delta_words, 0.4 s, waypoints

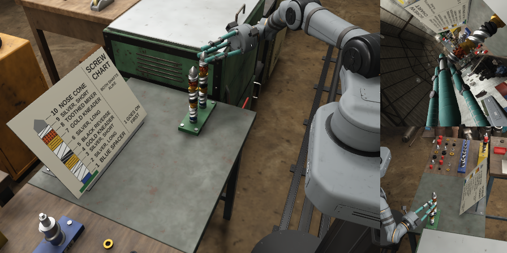R 46 588 947, -81 0 -58, 0 100 -1, 31. Base. Camera 841, 0 70 71, 100 1 0

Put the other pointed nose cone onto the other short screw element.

R down 3 near 1 tipaway 0 open 20 B500500500
